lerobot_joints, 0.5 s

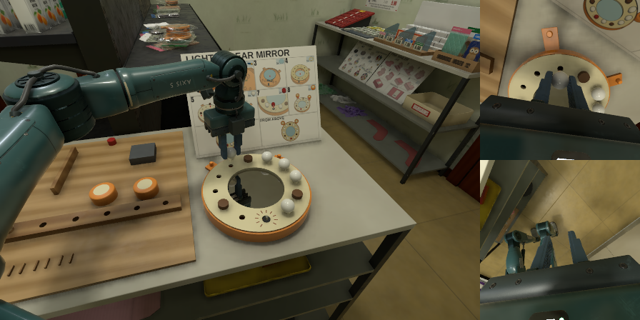R joints 125 80 -109 131 -76 98 54, 316 -315 157, 0 0 -100, -6 -100 0, 30. L joints 92 31 -92 72 -88 90 -93, 564 191 85, -1 0 -100, 72 -70 0, 27. Torso joints 310. Base. Head 17 39. Camera 111 25 449, 74 23 -63, 30 -96 0
{"right_j1.pos": 124.6, "right_j2.pos": 80.1, "right_j3.pos": -109.1, "right_j4.pos": 130.5, "right_j5.pos": -75.8, "right_j6.pos": 97.9, "right_j7.pos": 54.1, "right_grip.pos": 27, "left_j1.pos": 92.0, "left_j2.pos": 31.1, "left_j3.pos": -91.9, "left_j4.pos": 71.9, "left_j5.pos": -87.7, "left_j6.pos": 89.9, "left_j7.pos": -93.4, "left_grip.pos": 25, "t1.pos": 310.1, "forward.pos": 0.0, "left.pos": 0.0, "turn_left.pos": 0.0, "pan.pos": 17.2, "tilt.pos": 39.1}

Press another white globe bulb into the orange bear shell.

{"right_j1.pos": 124.6, "right_j2.pos": 80.1, "right_j3.pos": -109.1, "right_j4.pos": 130.5, "right_j5.pos": -75.8, "right_j6.pos": 97.9, "right_j7.pos": 54.1, "right_grip.pos": 27, "left_j1.pos": 90.8, "left_j2.pos": 31.2, "left_j3.pos": -92.3, "left_j4.pos": 71.7, "left_j5.pos": -88.3, "left_j6.pos": 88.7, "left_j7.pos": -93.7, "left_grip.pos": 0, "t1.pos": 310.1, "forward.pos": 0.0, "left.pos": 0.0, "turn_left.pos": 0.0, "pan.pos": 17.2, "tilt.pos": 39.1}
